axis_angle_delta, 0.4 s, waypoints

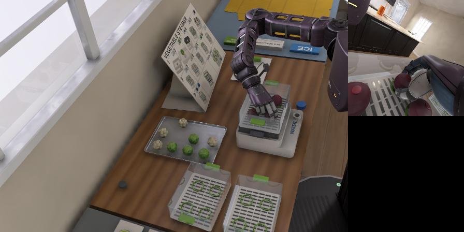R 332 33 131, -25 25 -94, -25 92 31, 32, tips 13 17 104, 20 61 105, 5 61 105, -9 35 47, -19 35 43. Base. Camera 539 998 1057, 9 -73 -67, -99 -1 -13

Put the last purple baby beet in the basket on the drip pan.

position: -0.1 0.0 -0.3; rotation: -0.13 -0.66 -0.74 0.1; gripper: 1.7; thumb: 0.2 1.3 -0.3; index: -0.1 -0.5 -0.1; middle: 0.0 -0.7 -0.2; ring: 0.0 0.0 0.0; little: 0.0 0.0 0.0
